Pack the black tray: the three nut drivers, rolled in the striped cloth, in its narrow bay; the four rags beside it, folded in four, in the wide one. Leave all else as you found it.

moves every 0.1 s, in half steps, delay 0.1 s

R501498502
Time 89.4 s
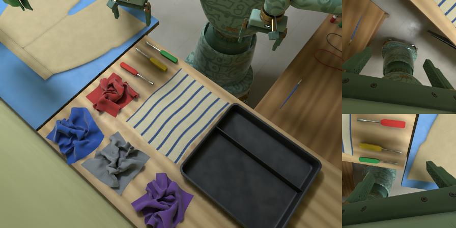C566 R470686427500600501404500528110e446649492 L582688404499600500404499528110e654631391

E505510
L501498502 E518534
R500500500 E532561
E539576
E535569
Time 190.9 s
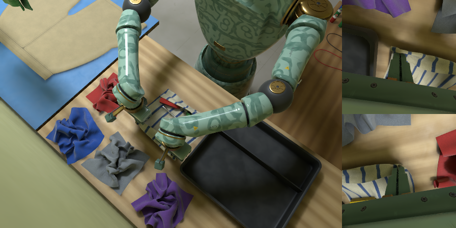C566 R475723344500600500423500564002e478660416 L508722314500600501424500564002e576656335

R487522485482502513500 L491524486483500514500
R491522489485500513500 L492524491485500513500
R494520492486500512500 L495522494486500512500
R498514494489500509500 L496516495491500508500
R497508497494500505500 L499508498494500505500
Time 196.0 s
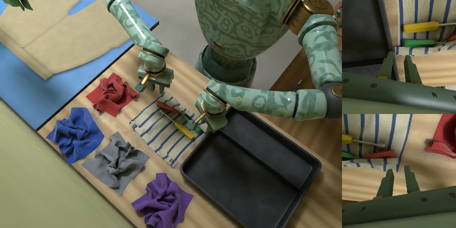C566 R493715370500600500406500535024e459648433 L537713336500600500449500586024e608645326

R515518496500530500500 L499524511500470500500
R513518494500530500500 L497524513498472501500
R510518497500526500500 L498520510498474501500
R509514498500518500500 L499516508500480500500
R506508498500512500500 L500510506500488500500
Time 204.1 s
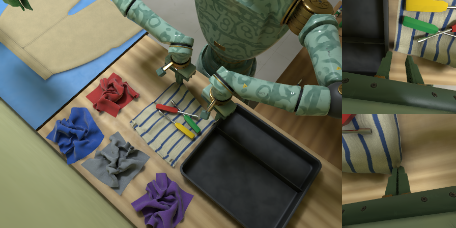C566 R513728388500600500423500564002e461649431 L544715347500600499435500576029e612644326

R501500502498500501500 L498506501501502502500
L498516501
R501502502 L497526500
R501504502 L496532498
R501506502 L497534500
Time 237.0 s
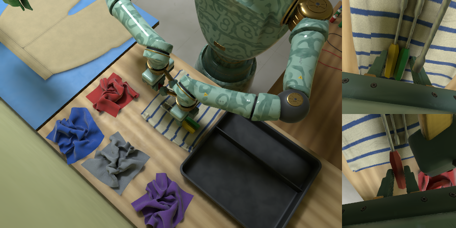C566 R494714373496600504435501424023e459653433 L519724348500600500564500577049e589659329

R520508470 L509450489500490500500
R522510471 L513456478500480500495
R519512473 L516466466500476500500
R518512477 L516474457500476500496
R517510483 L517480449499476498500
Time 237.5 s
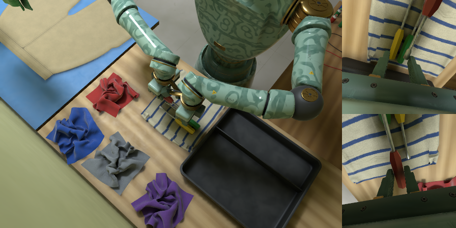C566 R498717366495600503434500424023e465655427 L522714342499600500552500585035e593653328

R517510489 L516484445499478498496
R514510491 L516488445498482501500
R509506492500498500500 L514494454498484501500
R506504495 L511498467499488498500
R504502499 L508498478500494500500
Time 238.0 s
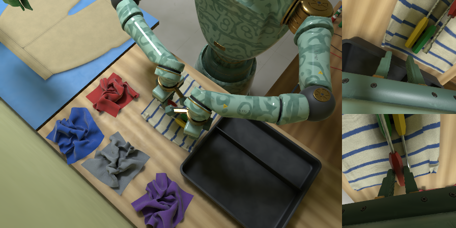C566 R502720362495600504435500424020e469657422 L527711328500600500535500594032e599650327

R503500500
hold
hold
hold
hold
R500500497503500503500
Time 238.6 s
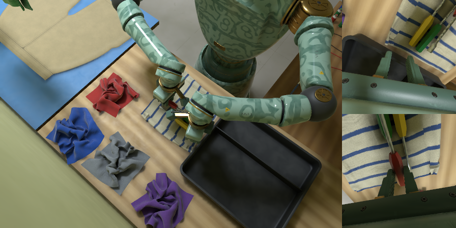C566 R502720362495600504435500424020e469657422 L527711326500600500535500594032e600650327

R500504494506500508500
R501508492512498514500
R501510492513498515500
R502512496510498512500
R500514500505500506500
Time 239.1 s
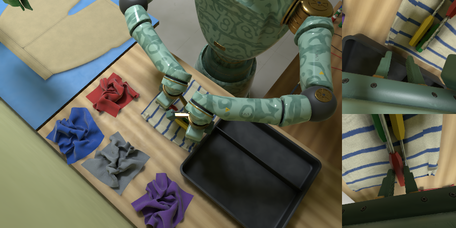C566 R502723360485598513436500423020e478657416 L527711326500600500535500594032e600650327

R500512503503500503500
R501508502
hold
hold
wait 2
R500500500
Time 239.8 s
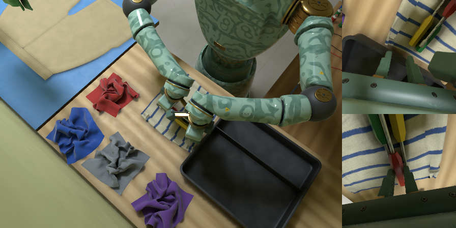C566 R502725360483598514436500423020e479658415 L527711326500600500535500594032e600650327

R500502500
R501502502
R501502502
hold
R501502502
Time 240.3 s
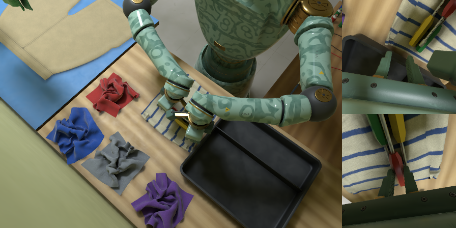C566 R502726360483598514436500423020e479658415 L527711326500600500535500594032e600650327

R501502502
R501502502
hold
R500502500
R500502500
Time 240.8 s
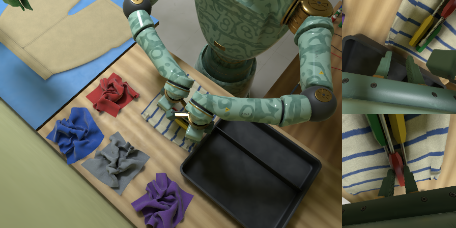C566 R502726360483598514436500423020e479659415 L527711326500600500535500594032e600650327

R501502502
R501502502
R500498500
hold
hold
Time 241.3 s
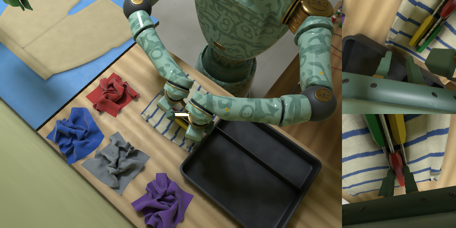C566 R502727360483598514436500423020e479659415 L527711326500600500535500594032e600650326

hold
hold
R501498502
R501498502500500500510
hold
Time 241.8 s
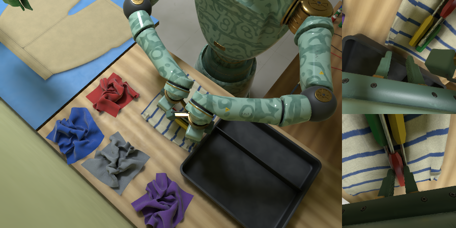C566 R502727360483598514436500423021e479659415 L527711326500600500535500594032e600650326

hold
hold
hold
hold
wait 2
R500488503
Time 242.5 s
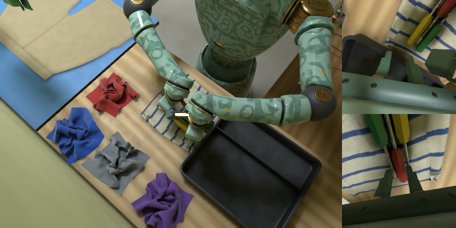C566 R502727360483598514436500423030e479659415 L527711326500600500535500594032e600650326

R498474504
R495462507
R492458506499502498500
R490470506495510497500
R484486506492516494500
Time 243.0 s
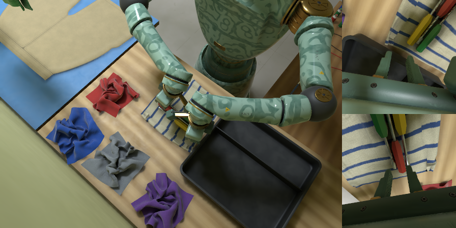C566 R500719361484598513435500424030e477654416 L527711326499600500535500594032e600650327

R476494502491522492500
R470496499489524491500
R464496494489524491500
R460498492489522491500
R460498492489520491500
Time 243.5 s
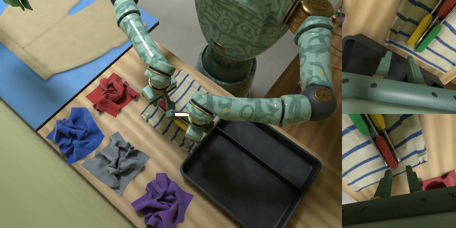C566 R492718361494600506420499440030e469654423 L527711326499600500535500594032e600650327

R462498492492518494500
R471498493495514497500
R482498494495508497500
R492498499
hold
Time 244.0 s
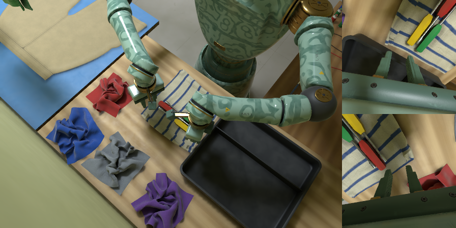C566 R484717359500600500413500450030e464656428 L527711326500600500535500594032e600650327

hold
hold
hold
R500500500500510500500 L500502500500492500500
R500502497500518500500 L497504500500482500497
R499504496502526499500 L497506500500472500500
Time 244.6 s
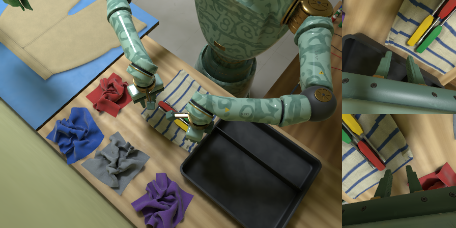C566 R484718359500600499411500455030e464656428 L527711326500600500530500595030e599650327

R499504496502534499500 L496508498500466500500
R499504496501536502500 L496510498500466500500
R499504496501536502500 L496510498500466500500
R499504496500536500500 L496510498498464501500
R499504496500536500500 L496508498498464501500
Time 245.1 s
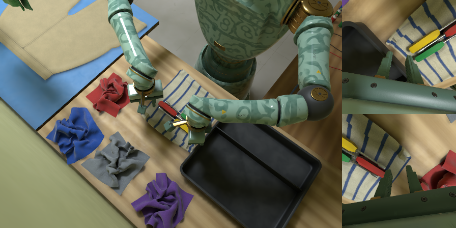C566 R484719357500600500401500485030e465655426 L526714325500600500498500600029e598650327

R499504496500534500500 L497508500500464500500
R499504496500534500500 L496510498500464500500
R499506496502536499500 L496510498500464500500
R499506496502536499500 L496510498500464500500
R500504497500536500500 L496508498500464500500
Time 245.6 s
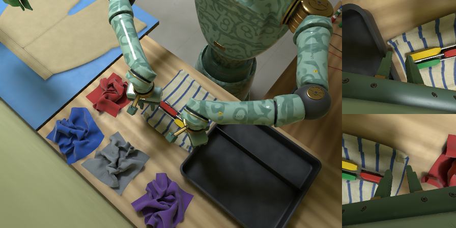C566 R483721356500600501402500520030e466654425 L524717325500600500464500593029e596650327

R499504496500536500500 L496508498500466500497
R499504496500536500500 L496510498500466500497
R499504496500534500500 L496510498498464501497
R499504496500532500500 L496508498498466501500
R500504497501530502500 L497506500500470500500
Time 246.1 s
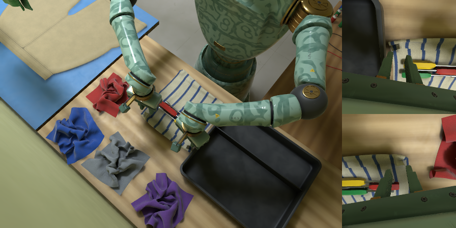C566 R483722354500600500414500552030e468653424 L523720324500600500434500575026e594650328

R500502497500522500500 L497506500500478500500
R502500499500514500500 L499504498500486500500
R500500500500508500500
L501498502500498500500
hold
